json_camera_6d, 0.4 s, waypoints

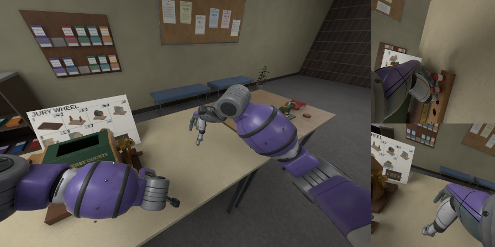R 35 45 507, -25 83 50, -28 -55 78, 48, tips 15 4 125, 15 91 125, 6 44 74, -10 41 66. L -176 261 505, -53 71 46, 6 57 -82, 7, tips 15 -30 124, 16 -59 126, 6 -44 74, -10 -40 66. Base. Head -15 35. Camera 1349, 0 -82 -57
{"right": {"position": [0.035, 0.045, 0.507], "rotation": [-0.928, -0.061, -0.368, -0.276, -0.555, 0.785], "gripper": 0.048, "thumb": [0.015, 0.004, 0.125], "index": [0.015, 0.091, 0.125], "middle": [0.006, 0.044, 0.074], "ring": [-0.010, 0.041, 0.066]}, "left": {"position": [-0.176, 0.261, 0.505], "rotation": [0.846, 0.407, 0.346, 0.059, 0.573, -0.818], "gripper": 0.007, "thumb": [0.015, -0.030, 0.124], "index": [0.016, -0.059, 0.126], "middle": [0.006, -0.044, 0.074], "ring": [-0.010, -0.040, 0.066]}, "base": [0.000, 0.000, 0.000], "head": [-0.255, 0.612]}

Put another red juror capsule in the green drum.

{"right": {"position": [0.035, 0.044, 0.506], "rotation": [-0.926, -0.066, -0.371, -0.276, -0.553, 0.786], "gripper": 0.048, "thumb": [0.015, 0.004, 0.125], "index": [0.015, 0.091, 0.125], "middle": [0.006, 0.044, 0.074], "ring": [-0.010, 0.041, 0.065]}, "left": {"position": [-0.175, 0.261, 0.506], "rotation": [0.848, 0.408, 0.339, 0.054, 0.569, -0.820], "gripper": 0.000, "thumb": [0.016, -0.038, 0.122], "index": [0.017, -0.049, 0.123], "middle": [0.006, -0.043, 0.071], "ring": [-0.010, -0.041, 0.063]}, "base": [0.000, 0.000, 0.000], "head": [-0.255, 0.612]}
